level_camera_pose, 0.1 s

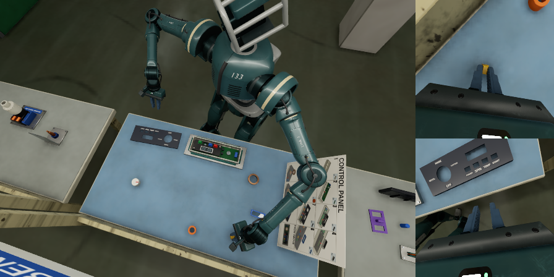R -321 948 611, -13 94 -32, -93 0 36, 24. L 98 1022 -66, -35 93 -11, -30 0 95, 12. Base. Camera 1873, -2 92 39, 100 2 0
R420737403487594468407500536024 L525756233465593489470500595012 B500500500

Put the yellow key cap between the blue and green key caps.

L525756233465593489470500595007
